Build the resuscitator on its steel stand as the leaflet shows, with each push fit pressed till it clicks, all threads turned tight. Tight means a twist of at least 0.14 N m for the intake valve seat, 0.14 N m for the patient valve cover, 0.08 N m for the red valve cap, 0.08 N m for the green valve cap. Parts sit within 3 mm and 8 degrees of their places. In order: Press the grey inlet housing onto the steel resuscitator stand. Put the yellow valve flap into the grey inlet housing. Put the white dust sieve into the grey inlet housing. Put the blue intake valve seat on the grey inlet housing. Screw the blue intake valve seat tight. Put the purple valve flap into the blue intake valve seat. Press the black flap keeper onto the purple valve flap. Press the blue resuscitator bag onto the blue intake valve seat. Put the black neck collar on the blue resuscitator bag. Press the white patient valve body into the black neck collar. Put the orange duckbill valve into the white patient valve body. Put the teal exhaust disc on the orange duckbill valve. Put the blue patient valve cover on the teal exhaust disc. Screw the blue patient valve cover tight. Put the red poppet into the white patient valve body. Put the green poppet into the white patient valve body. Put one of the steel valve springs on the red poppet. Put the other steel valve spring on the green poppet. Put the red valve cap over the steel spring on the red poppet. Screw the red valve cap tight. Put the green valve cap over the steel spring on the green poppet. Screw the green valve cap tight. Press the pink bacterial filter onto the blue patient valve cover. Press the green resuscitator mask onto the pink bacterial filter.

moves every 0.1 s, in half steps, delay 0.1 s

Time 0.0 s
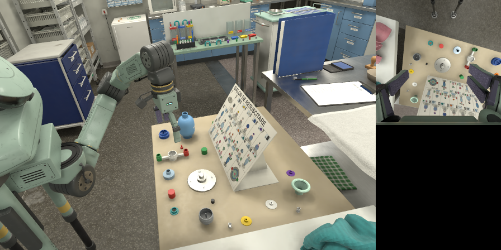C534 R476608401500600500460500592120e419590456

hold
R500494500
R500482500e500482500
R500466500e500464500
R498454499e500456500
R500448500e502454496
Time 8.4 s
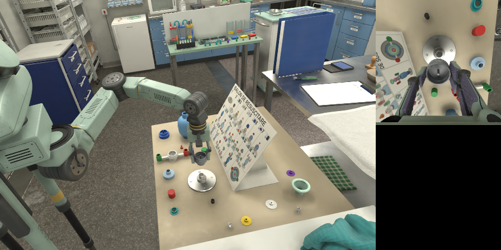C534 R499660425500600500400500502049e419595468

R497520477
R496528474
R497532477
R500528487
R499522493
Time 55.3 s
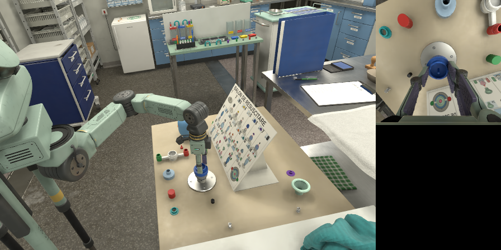C534 R498667419500600500520500598042e424616469

hold
R500500500500500500510
hold
hold
hold
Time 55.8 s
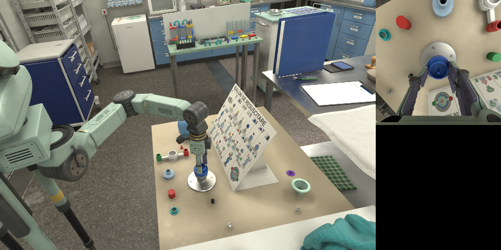C534 R498667419500600500522500598049e424616469

R500500500500492500500
R500500500500454500500e503506499
R502500501500412500500
R500502500500392500500
R499500502500388500500
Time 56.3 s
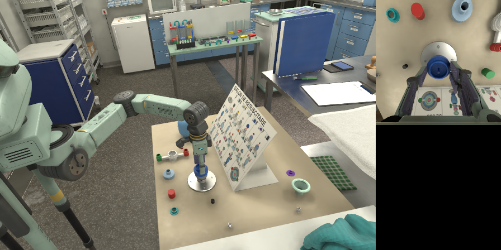C534 R499667419500600500477500597052e424617469

R499498502500390500500
R500500500500388500500
R500500500500388500500
R499500502500390500500
R499500502500390500500
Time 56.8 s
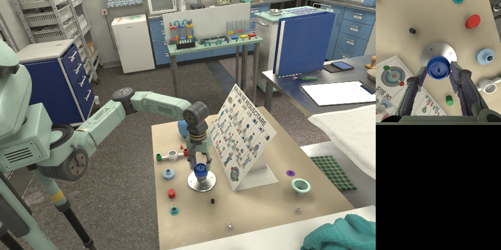C534 R498667419500600500404500528052e424613469

R500500500500390500500
R500500500500388500500
R500500500500390500500e501494498
R500500500500390500500
R498500499500390500500
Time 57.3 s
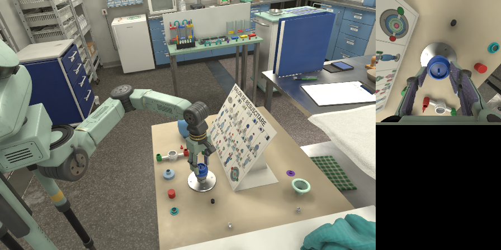C534 R498667419500600500427500431052e423610469

R498500499500388500500
R498500499500388500500
R500500500500388500500
R500500500500396500500
R500500500500436500500
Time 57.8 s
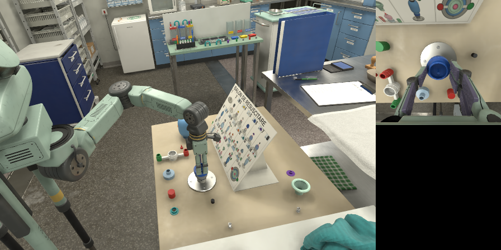C534 R498667419500600500532500405052e423604468

hold
hold
R500500500500500500500
hold
R500500500500500500485
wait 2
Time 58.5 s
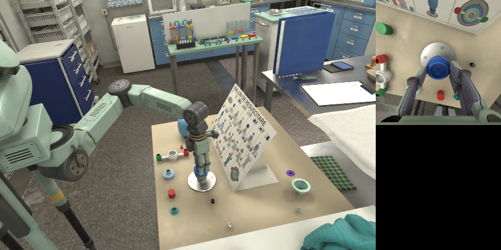C534 R498667419500600500542500409049e423604468

hold
hold
hold
R500500500500500500492
hold
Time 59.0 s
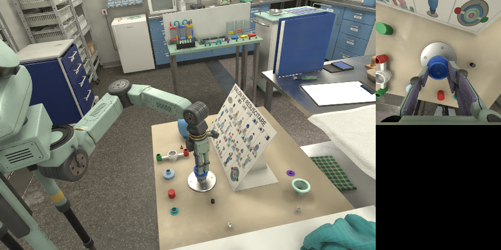C534 R498667419500600500542500409042e423604468

R500500500500508500500
R500500500500546500500
R500500500500586500504e500522504
R500500500500602500500
R500500500500606500500
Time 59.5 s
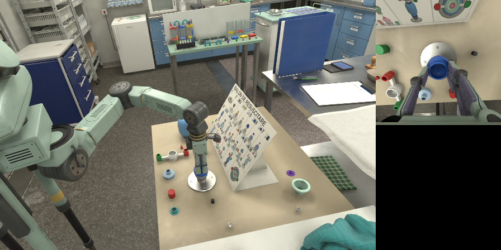C534 R498667419500600500499500400042e423606469

R500500500500608500500
R502500501500606500500
R502500501500604500500
R502500501500606500500
R502500501500606500500
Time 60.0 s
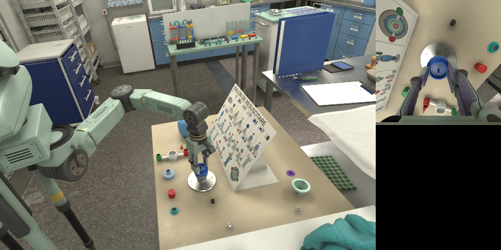C534 R498667419500600500415500448042e423610469

R502500501500606500500
R502500501500606500500
R502500501500604500500e502516501
R502500501500586500500
R502500501500568500500
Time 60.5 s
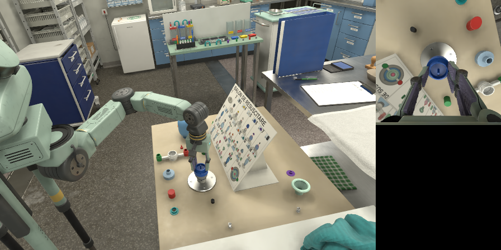C534 R498667419500600500409500542042e424613469

R502500501500558500500
R502500501500558500500
R502500501500558500500
R502500501500558500500
R503500499500558500500
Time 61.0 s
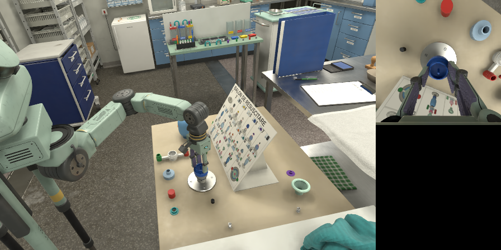C534 R498667419500600500450500586042e424615469

R503500499500554500500
R502500501501536498500
R502500501501516498500
hold
hold
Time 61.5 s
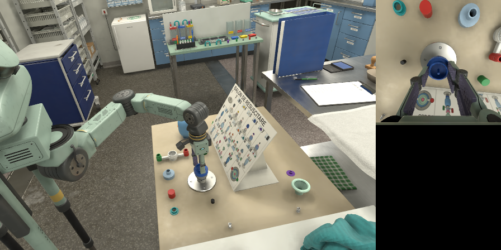C534 R498667419500600500473500596042e424616469

R504500500500502500516
hold
hold
R500500500
hold
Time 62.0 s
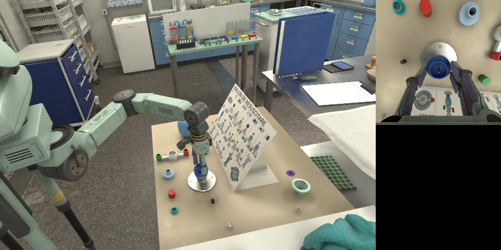C534 R499667419500600500474500596058e424616469

hold
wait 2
R498480499
R496460498500496500500
R486442492500474500500
R471434482500448500500e482444501
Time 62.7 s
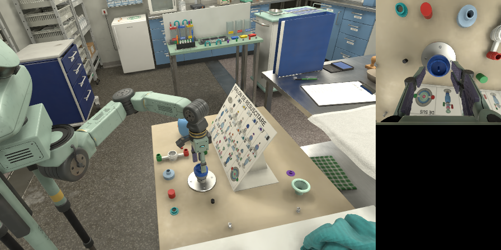C534 R498663419500600500473500596058e424613469

R452436471500434500500e470424499
R439444465500430500500e463430499
R443458467500428500500
R458474476499434502500
R477488487499460502500
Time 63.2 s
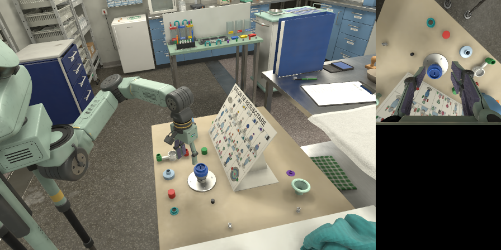C534 R486647411501600501423500564058e417597469

hold
hold
hold
R500500500 B502502499
B510506494
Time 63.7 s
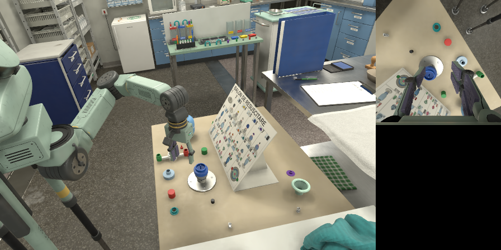C534 R483645410500600500413500549058e415594469

B520512488
B530519482
B539524476
B547528472
B551531470
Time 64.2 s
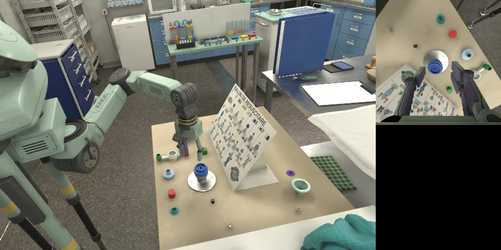C534 R495645415500600500417500555058e435594479

B555533467
B554532468
B552531469
R501498498500498500500 B549530470
B543526473
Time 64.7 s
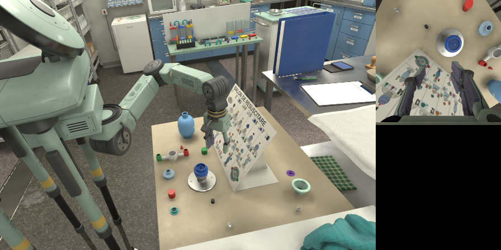C534 R519645422500600500423500564058e463594492

B537522477
B528517484
R498500500 B518511490
B507505495
hold
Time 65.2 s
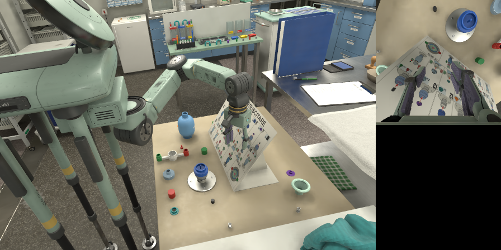C534 R536646425500600500428500569058e485594499

hold
hold
hold
hold
hold
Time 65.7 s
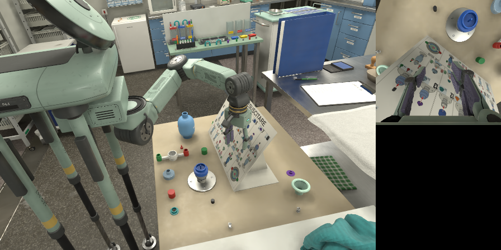C534 R536645425500600500428500569058e485594499

R506478499500474500478
R514450499500450500500
R523426498500442500500
R535410498500440500500
R552404495500442500500e525460462
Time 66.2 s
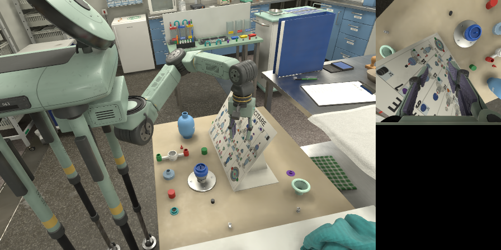C534 R540633425500600500408500539041e484586496

R570408494500442500500e541470453
R589430494500442500500e547466441
R605450492500440500500
R614482490502442498500e569504433
R618514491502442498500e575528434
